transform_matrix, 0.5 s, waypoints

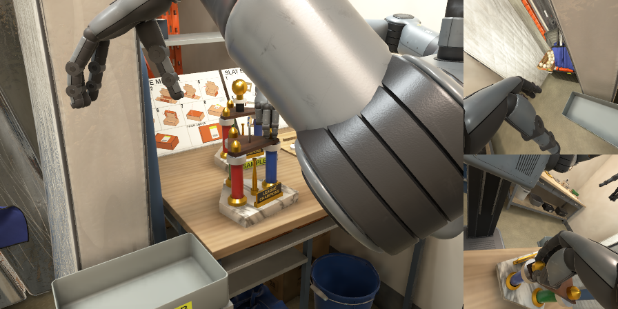R 474 -25 197, 1 0 -100, -62 79 0, 17, tips 16 31 124, 25 64 124, 6 63 124, -13 41 59. L 292 440 408, 0 -1 -100, -64 -77 1, 96, tips 17 13 122, 29 -106 123, 6 -107 125, -18 -107 121. Base. Camera -162 645 509, 71 -59 -38, -65 -76 -3
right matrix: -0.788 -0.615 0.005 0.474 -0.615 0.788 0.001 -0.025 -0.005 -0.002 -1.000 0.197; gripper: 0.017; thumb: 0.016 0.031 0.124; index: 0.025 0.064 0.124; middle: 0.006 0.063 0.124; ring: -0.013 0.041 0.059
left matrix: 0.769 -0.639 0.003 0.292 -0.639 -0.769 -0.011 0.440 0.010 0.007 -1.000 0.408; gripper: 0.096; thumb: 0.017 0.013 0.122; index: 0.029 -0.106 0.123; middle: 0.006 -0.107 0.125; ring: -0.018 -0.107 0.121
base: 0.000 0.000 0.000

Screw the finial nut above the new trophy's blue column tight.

right matrix: -0.964 0.264 0.009 0.474 0.264 0.964 -0.001 -0.025 -0.009 0.001 -1.000 0.198; gripper: 0.002; thumb: 0.018 0.044 0.119; index: 0.025 0.059 0.123; middle: 0.006 0.058 0.122; ring: -0.013 0.042 0.056
left matrix: 0.763 -0.646 -0.001 0.290 -0.646 -0.763 -0.011 0.442 0.006 0.009 -1.000 0.408
base: 0.000 0.000 0.001
